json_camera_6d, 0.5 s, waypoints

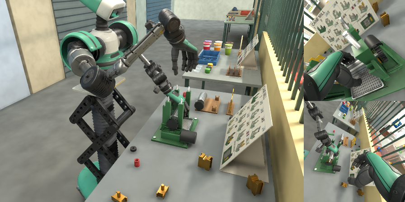R 111 -123 891, 0 89 45, 65 -34 68, 42, tips 15 18 124, 21 75 125, 4 76 126, -12 76 121, -28 78 109. L 135 75 1236, 1 90 44, -94 -14 31, 59, tips 15 -10 124, 22 -84 126, 4 -85 126, -12 -86 122, -28 -85 110. Base. Camera 706, -1 -90 -44
{"right": {"position": [0.111, -0.123, 0.891], "rotation": [-0.759, -0.291, 0.583, 0.651, -0.340, 0.678], "gripper": 0.042, "thumb": [0.015, 0.018, 0.124], "index": [0.021, 0.075, 0.125], "middle": [0.004, 0.076, 0.126], "ring": [-0.012, 0.076, 0.121], "little": [-0.028, 0.078, 0.109]}, "left": {"position": [0.135, 0.075, 1.236], "rotation": [-0.343, 0.422, -0.839, -0.939, -0.140, 0.313], "gripper": 0.059, "thumb": [0.015, -0.010, 0.124], "index": [0.022, -0.084, 0.126], "middle": [0.004, -0.085, 0.126], "ring": [-0.012, -0.086, 0.122], "little": [-0.028, -0.085, 0.110]}, "base": [0.000, 0.000, 0.000]}

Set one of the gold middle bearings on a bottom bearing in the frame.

{"right": {"position": [0.115, -0.113, 0.893], "rotation": [-0.759, -0.280, 0.588, 0.651, -0.343, 0.677], "gripper": 0.044, "thumb": [0.015, 0.017, 0.124], "index": [0.021, 0.076, 0.125], "middle": [0.004, 0.077, 0.126], "ring": [-0.012, 0.077, 0.122], "little": [-0.027, 0.078, 0.109]}, "left": {"position": [0.136, 0.065, 1.231], "rotation": [-0.342, 0.423, -0.839, -0.940, -0.140, 0.312], "gripper": 0.063, "thumb": [0.015, -0.008, 0.124], "index": [0.022, -0.086, 0.126], "middle": [0.004, -0.086, 0.126], "ring": [-0.012, -0.086, 0.122], "little": [-0.028, -0.090, 0.109]}, "base": [0.000, 0.000, 0.000]}
